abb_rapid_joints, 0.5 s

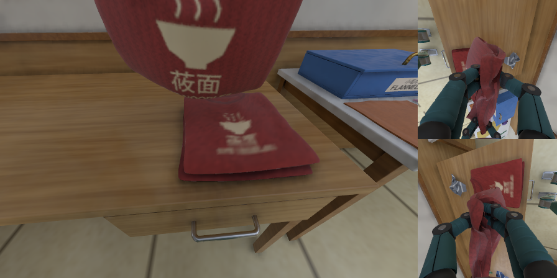R joints 119 60 -69 119 -80 93 86, 395 -91 1195, 42 0 -91, -91 -1 -42, 0, tips 0 -20 143, 12 -4 145, -12 -6 143. L joints 115 57 -59 113 -81 102 83, 401 89 1224, 42 0 -91, 91 -1 42, 3, tips 0 20 144, 12 -1 146, -12 0 145. Torso joints 487. Base. Head 0 42. Camera 192 0 1051, 74 0 -67, 0 -100 0
T_ROB_R: MoveAbsJ [119.1,60.0,-69.1,118.7,-80.1,93.5,85.5], vmax, fine, tool0;
T_ROB_R: g_MoveTo 0.0;
T_ROB_R: Set_thumb [0.0,-20.4,143.4];
T_ROB_R: Set_index [11.5,-4.1,144.5];
T_ROB_R: Set_middle [-11.5,-5.9,143.1];
T_ROB_L: MoveAbsJ [114.8,56.8,-59.3,113.4,-81.0,101.8,83.2], vmax, fine, tool0;
T_ROB_L: g_MoveTo 2.9;
T_ROB_L: Set_thumb [0.0,19.7,144.1];
T_ROB_L: Set_index [11.5,-0.8,145.7];
T_ROB_L: Set_middle [-11.5,0.3,145.3];
Set_torso [486.9];
Set_base [0.0,0.0,0.0];
Set_head [0.0,42.0];

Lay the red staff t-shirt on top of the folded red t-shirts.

T_ROB_R: MoveAbsJ [119.2,59.9,-69.1,118.7,-80.1,93.5,85.6], vmax, fine, tool0;
T_ROB_R: Set_thumb [0.0,0.9,133.9];
T_ROB_R: Set_index [11.5,-19.2,134.8];
T_ROB_R: Set_middle [-11.5,-18.7,135.1];
T_ROB_L: MoveAbsJ [114.7,56.9,-59.3,113.5,-80.9,101.8,83.3], vmax, fine, tool0;
T_ROB_L: g_MoveTo 0.0;
T_ROB_L: Set_thumb [0.0,-4.1,132.9];
T_ROB_L: Set_index [11.5,18.2,134.7];
T_ROB_L: Set_middle [-11.5,18.1,135.1];
Set_base [12.7,-53.3,2.1];
